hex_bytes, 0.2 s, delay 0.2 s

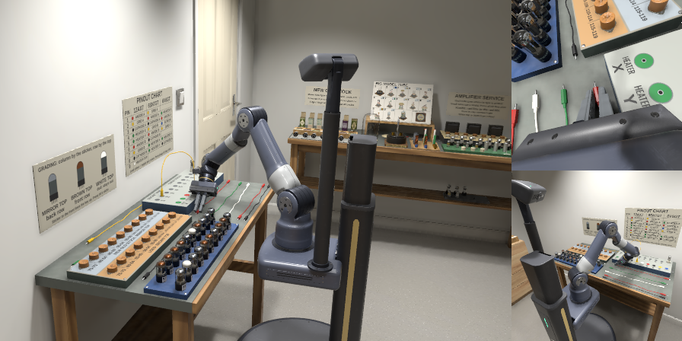R -215 751 1867, -17 71 -68, -97 1 25, 10. Base. Camera 767, 1 29 96, 100 -3 0

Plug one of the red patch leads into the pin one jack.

8FA7F27148036EE797FEE800800800
